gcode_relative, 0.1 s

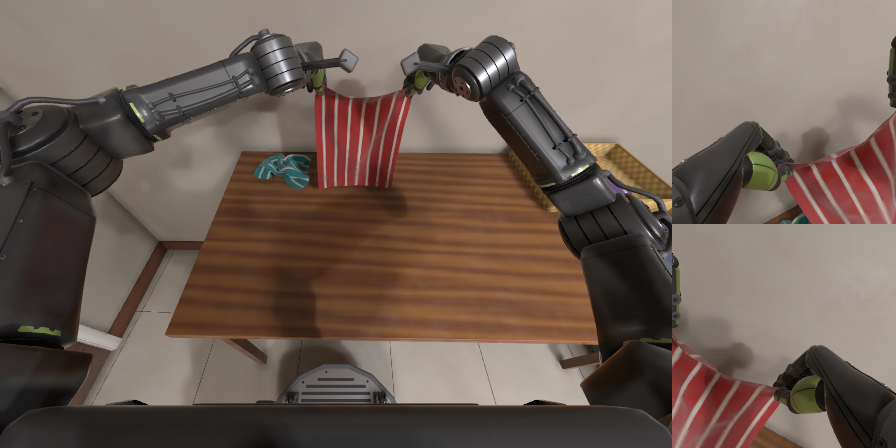R 687 -170 1105, 52 16 -84, 85 1 53, 0, tips 15 41 125, 22 51 126, 4 50 126, -12 46 122, -28 49 109. L 690 33 1108, 51 -18 -84, -85 3 -53, 0, tips 14 -41 125, 20 -52 126, 4 -48 126, -13 -47 122, -27 -49 109. Base. Head 0 52. Camera 100 -1 1354, 61 0 -79, 0 -100 0

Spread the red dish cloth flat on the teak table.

G4 P0
